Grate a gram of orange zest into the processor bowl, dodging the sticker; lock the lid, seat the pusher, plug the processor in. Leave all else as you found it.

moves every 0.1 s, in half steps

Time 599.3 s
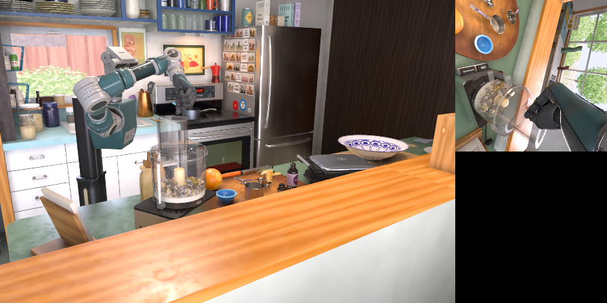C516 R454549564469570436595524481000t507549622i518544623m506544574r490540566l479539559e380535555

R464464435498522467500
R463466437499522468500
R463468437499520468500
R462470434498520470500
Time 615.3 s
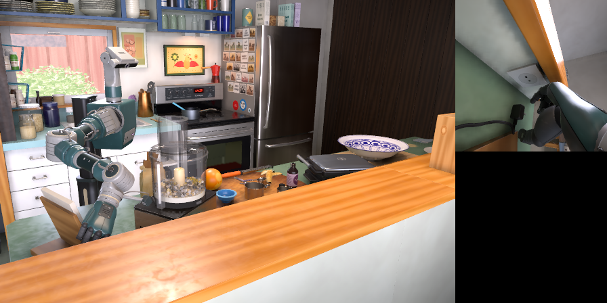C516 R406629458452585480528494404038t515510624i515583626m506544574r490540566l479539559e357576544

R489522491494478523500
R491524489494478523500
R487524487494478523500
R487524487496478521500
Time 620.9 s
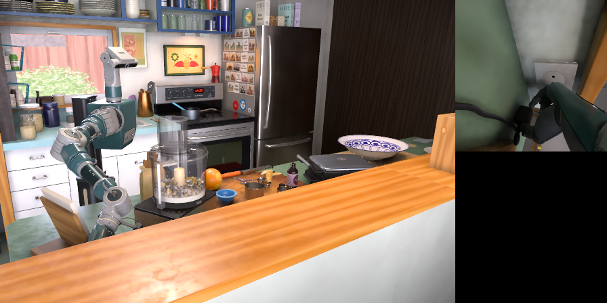C516 R403640451437568463551500414022t515520624i515570625m506544563r490541557l478541552e363576544

hold
hold
R494498506r500502499
hold
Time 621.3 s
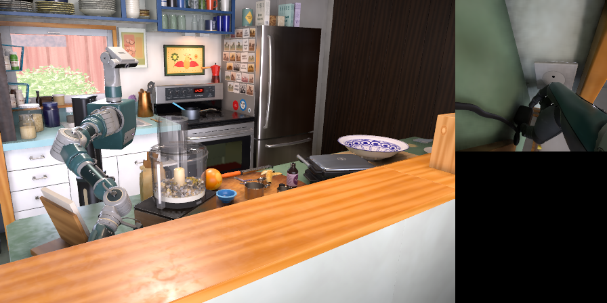C516 R403640451437568463551500414022t515521624i515571625m506545562r490542556l478542551e363576544

hold
hold
hold
hold
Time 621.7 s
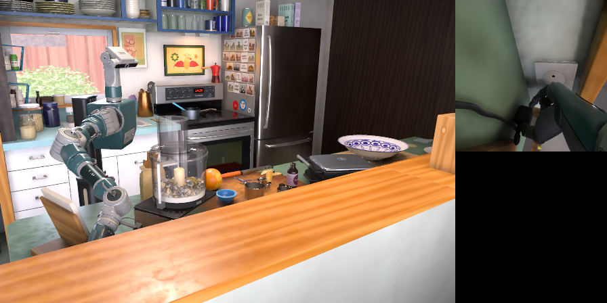C516 R403640451437568463551500414022t515521624i515571625m506545562r490543556l478542551e363576544

hold
hold
hold
hold
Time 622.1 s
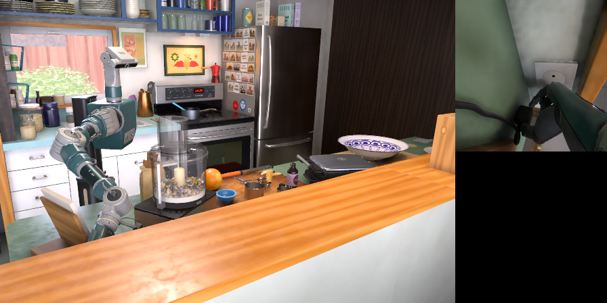C516 R403640451437568463551500414022t515521624i515571625m506545562r490543556l478542551e363576544

hold
hold
hold
hold
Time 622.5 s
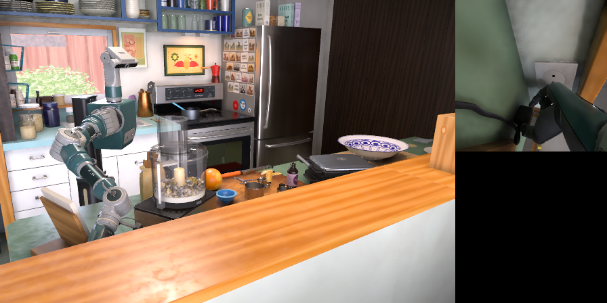C516 R403640451437568463551500414022t515521624i515571625m506545562r490543556l478542551e363576544

hold
hold
hold
hold
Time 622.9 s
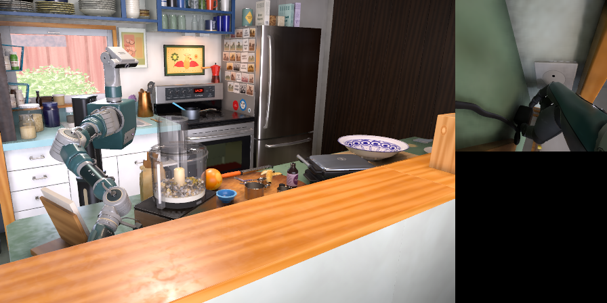C516 R403640451437568463551500414022t515521624i515571625m506545562r490543556l478542551e363576544

hold
hold
hold
hold
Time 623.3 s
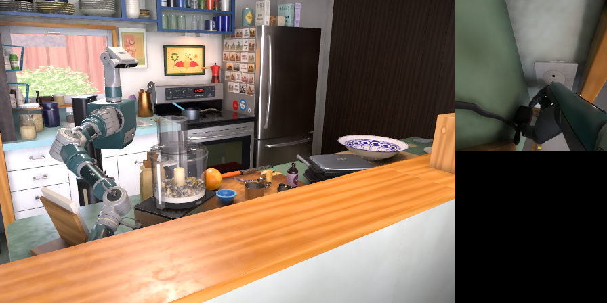C516 R403640451437568463551500414022t515521624i515571625m506545562r490543556l478542551e363576544

hold
hold
hold
hold
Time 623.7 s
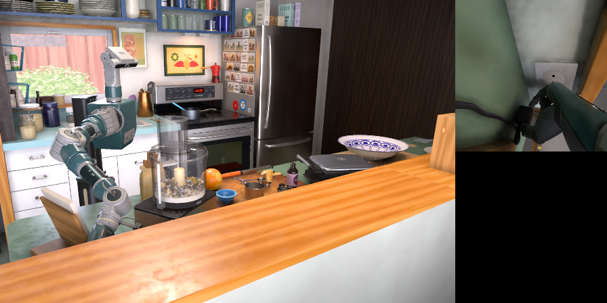C516 R403640451437568463551500414022t515521624i515571625m506545562r490543556l478542551e363576544

hold
hold
hold
hold
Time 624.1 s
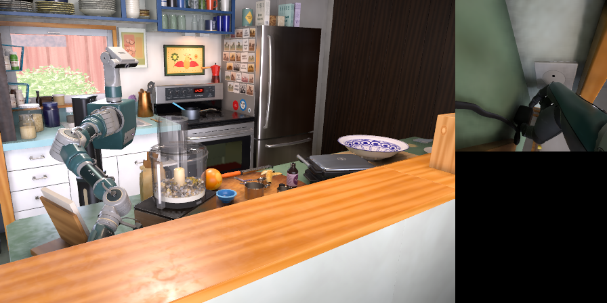C516 R403640451437568463551500414022t515521624i515571625m506545562r490543556l478542551e363576544

hold
hold
hold
hold
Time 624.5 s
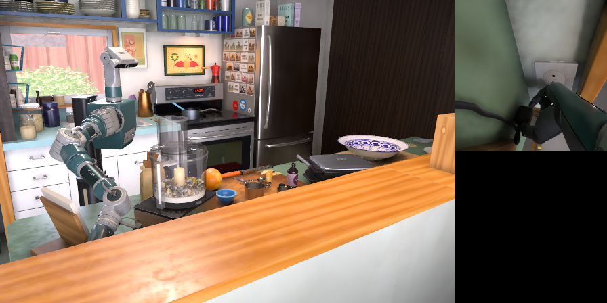C516 R403640451437568463551500414022t515521624i515571625m506545562r490543556l478542551e363576544

hold
hold
hold
hold
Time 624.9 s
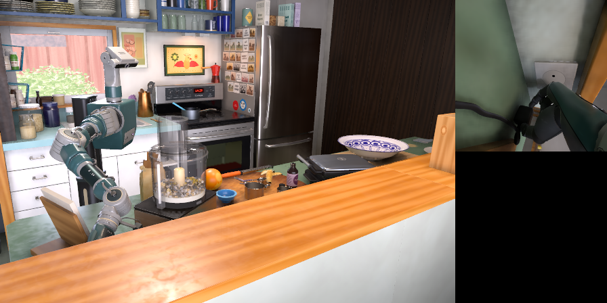C516 R403640451437568463551500414022t515521624i515571625m506545562r490543556l478542551e363576544

hold
hold
hold
hold
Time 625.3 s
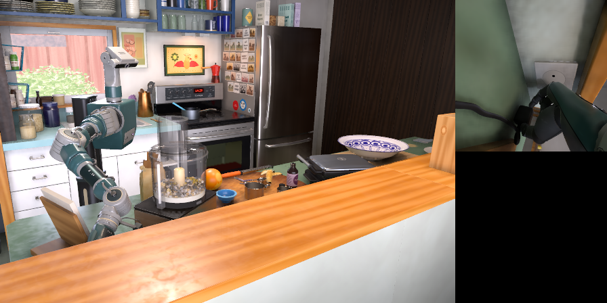C516 R403640451437568463551500414022t515521624i515571625m506545562r490543556l478542551e363576544

hold
hold
hold
hold
